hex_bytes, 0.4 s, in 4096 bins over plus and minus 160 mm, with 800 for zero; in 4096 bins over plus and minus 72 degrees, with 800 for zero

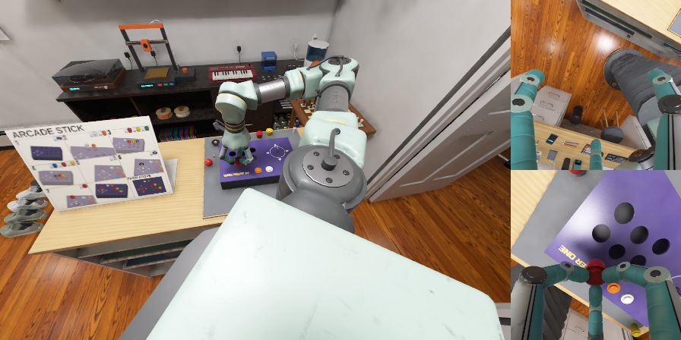R -62 480 423, -1 100 0, 93 1 38, 18, tips 0 -19 132, 15 9 132, -14 8 132. L -431 132 -84, 0 100 0, 46 0 89, 142, tips 0 82 147, 71 -41 147, -71 -41 147. Base. Head -62 52. Camera 605, 0 79 62, 100 0 0

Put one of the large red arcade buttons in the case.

938A8B8C0800800800F91800800800800800800800800800800800800800800800000800800800800800800800800800800800800800800
